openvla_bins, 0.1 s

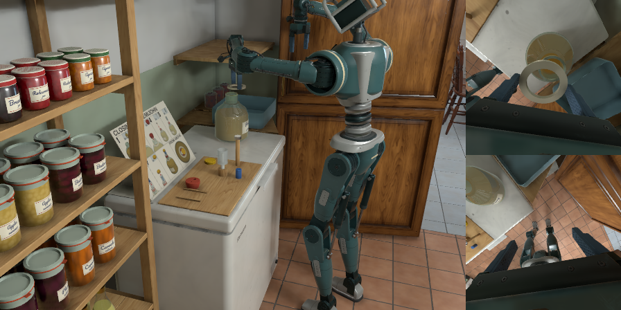R 328 -532 2171, 0 92 40, 67 -29 68, 110. L 17 -346 2144, 1 92 39, -28 -37 89, 91. Base. Camera 817, 0 -92 -40

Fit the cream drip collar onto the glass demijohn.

128 128 128 128 128 128 255 129 127 133 128 128 128 195 128 128 128
